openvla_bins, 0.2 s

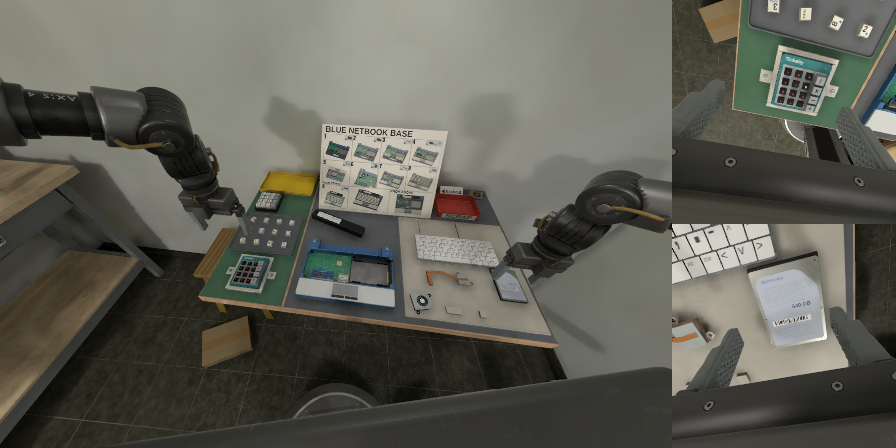R 487 145 610, -1 67 74, 99 11 -9, 86. L -291 9 588, 0 67 74, 99 10 -8, 110. Base. Camera 608, 0 -67 -74

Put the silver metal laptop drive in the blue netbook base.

134 130 131 128 127 127 198 128 128 128 128 128 128 255 128 128 128
